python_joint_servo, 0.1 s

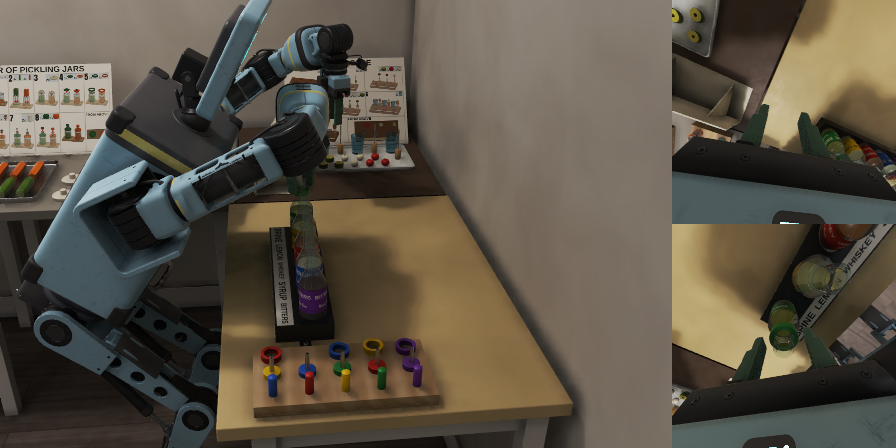R joints 150 1 -91 99 -64 85 -46, 373 82 177, -1 0 -100, -61 -79 0, 53. L joints 149 62 -83 105 111 -114 69, 450 340 260, 0 -1 -100, 34 -94 1, 42. Torso joints 296. Base. Camera 466 -1449 861, -1 89 -46, 100 1 1
right.servo_j([2.620, 0.015, -1.591, 1.721, -1.116, 1.489, -0.801])
right.gripper.move(0.053)
left.servo_j([2.603, 1.076, -1.445, 1.840, 1.936, -1.990, 1.206])
left.gripper.move(0.042)
torso.move(0.296)
base.move(0.000, 0.000, 0.000)

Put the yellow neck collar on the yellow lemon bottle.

right.servo_j([2.654, 0.061, -1.556, 1.710, -1.075, 1.541, -0.837])
left.servo_j([2.603, 1.073, -1.445, 1.838, 1.936, -1.990, 1.207])
